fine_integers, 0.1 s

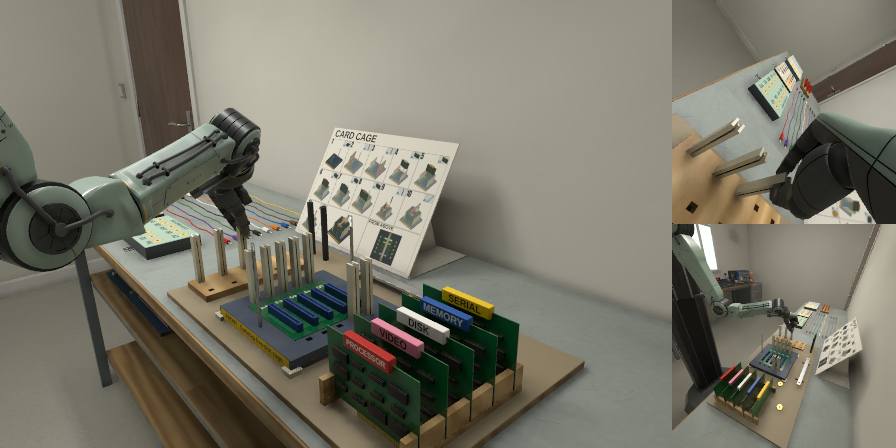R 562 369 123, 33 14 -93, -11 99 11, 1, tips 19 41 148, 21 69 150, 8 52 86, -13 48 76. Base. Camera 236 -585 447, 48 82 -32, 86 -51 -4
56176,36940,12286,-1209,27865,1754,58,1929,4091,14850,2143,6940,15044,780,5178,8626,-1317,4848,7596,0,0,0

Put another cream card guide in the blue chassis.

56216,36967,15571,-1200,27854,1765,0,2012,4767,14664,2241,6246,14854,781,5190,8215,-1318,4850,7351,-7,0,1
